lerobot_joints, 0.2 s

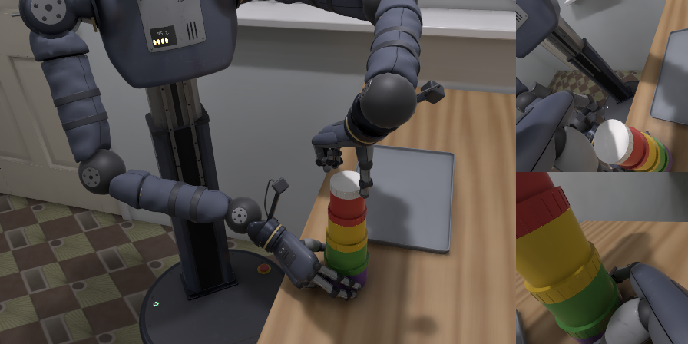R joints 25 1 -59 69 -18 -22 113, 539 176 25, 15 83 -53, 99 -17 1, 96, tips 16 -9 123, 23 100 126, 6 103 125, -10 42 59, -21 40 53. L joints 90 24 -96 60 120 -111 -132, 538 179 249, 0 0 -100, 99 15 0, 77, tips 16 -1 124, 23 -93 126, 6 -92 126, -10 -42 59, -22 -41 53. Torso joints 812. Base. Camera 1180 -167 792, -78 23 -59, 34 94 -8
{"right_j1.pos": 24.7, "right_j2.pos": 1.5, "right_j3.pos": -59.4, "right_j4.pos": 69.5, "right_j5.pos": -17.6, "right_j6.pos": -22.2, "right_j7.pos": 112.7, "right_grip.pos": 100, "right_thumb_x.pos": 15.9, "right_thumb_y.pos": -9.4, "right_thumb_z.pos": 123.3, "right_index_x.pos": 23.3, "right_index_y.pos": 99.8, "right_index_z.pos": 125.7, "right_middle_x.pos": 6.3, "right_middle_y.pos": 103.5, "right_middle_z.pos": 125.2, "right_ring_x.pos": -10.3, "right_ring_y.pos": 42.1, "right_ring_z.pos": 58.5, "right_little_x.pos": -21.4, "right_little_y.pos": 40.0, "right_little_z.pos": 53.0, "left_j1.pos": 90.3, "left_j2.pos": 24.3, "left_j3.pos": -96.4, "left_j4.pos": 59.6, "left_j5.pos": 120.1, "left_j6.pos": -110.9, "left_j7.pos": -132.5, "left_grip.pos": 80, "left_thumb_x.pos": 15.8, "left_thumb_y.pos": -0.8, "left_thumb_z.pos": 124.4, "left_index_x.pos": 23.2, "left_index_y.pos": -93.0, "left_index_z.pos": 125.7, "left_middle_x.pos": 5.8, "left_middle_y.pos": -92.5, "left_middle_z.pos": 125.7, "left_ring_x.pos": -9.9, "left_ring_y.pos": -41.6, "left_ring_z.pos": 58.6, "left_little_x.pos": -22.2, "left_little_y.pos": -40.8, "left_little_z.pos": 52.9, "t1.pos": 811.9, "forward.pos": 0.0, "left.pos": 0.0, "turn_left.pos": 0.0}

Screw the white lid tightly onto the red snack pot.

{"right_j1.pos": 24.8, "right_j2.pos": 2.3, "right_j3.pos": -59.6, "right_j4.pos": 70.5, "right_j5.pos": -16.7, "right_j6.pos": -22.6, "right_j7.pos": 112.4, "right_grip.pos": 100, "right_thumb_x.pos": 15.1, "right_thumb_y.pos": -12.2, "right_thumb_z.pos": 122.7, "right_index_x.pos": 23.3, "right_index_y.pos": 105.8, "right_index_z.pos": 124.7, "right_middle_x.pos": 6.3, "right_middle_y.pos": 106.5, "right_middle_z.pos": 124.9, "right_ring_x.pos": -10.4, "right_ring_y.pos": 40.5, "right_ring_z.pos": 63.6, "right_little_x.pos": -21.7, "right_little_y.pos": 39.2, "right_little_z.pos": 57.6, "left_j1.pos": 93.4, "left_j2.pos": 26.2, "left_j3.pos": -96.4, "left_j4.pos": 60.6, "left_j5.pos": 123.9, "left_j6.pos": -111.2, "left_j7.pos": -127.4, "left_grip.pos": 91, "left_thumb_x.pos": 15.8, "left_thumb_y.pos": 4.7, "left_thumb_z.pos": 124.7, "left_index_x.pos": 23.2, "left_index_y.pos": -97.4, "left_index_z.pos": 125.6, "left_middle_x.pos": 5.8, "left_middle_y.pos": -97.1, "left_middle_z.pos": 125.6, "left_ring_x.pos": -10.0, "left_ring_y.pos": -40.8, "left_ring_z.pos": 62.1, "left_little_x.pos": -21.1, "left_little_y.pos": -39.4, "left_little_z.pos": 57.3, "t1.pos": 811.9, "forward.pos": 0.0, "left.pos": 0.0, "turn_left.pos": 0.0}
